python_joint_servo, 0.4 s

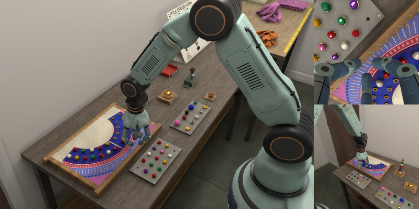R joints 14 28 113 3 32 -9, 423 -114 879, 0 0 -100, 99 -15 0, 21, tips 0 -18 146, 16 9 147, -16 9 147. Torso joints 278. Base. Camera 244 612 1646, 11 -77 -62, -98 -18 5
arm.servo_j([0.250, 0.496, 1.966, 0.058, 0.553, -0.150])
arm.gripper.move(0.021)
arm.move_thumb(0.000, -0.018, 0.146)
arm.move_index(0.016, 0.009, 0.147)
arm.move_middle(-0.016, 0.009, 0.147)
torso.move(0.278)
base.move(0.000, 0.000, 0.000)

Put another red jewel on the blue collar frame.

arm.servo_j([0.188, 0.480, 2.105, 0.046, 0.442, -0.232])
arm.gripper.move(0.022)
arm.move_thumb(0.000, -0.019, 0.146)
arm.move_middle(-0.016, 0.009, 0.146)
